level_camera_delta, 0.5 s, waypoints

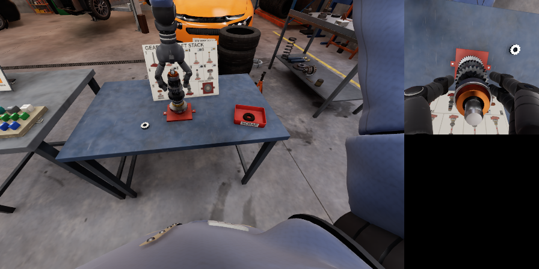R -130 347 593, -2 100 0, -99 -2 -17, 74, tips 0 -49 177, 15 48 178, -15 47 178. Base. Camera 525, 0 77 63, 100 0 0

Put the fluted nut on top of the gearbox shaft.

R504478481500500500508t500496500i500504500m500504500 B500500500
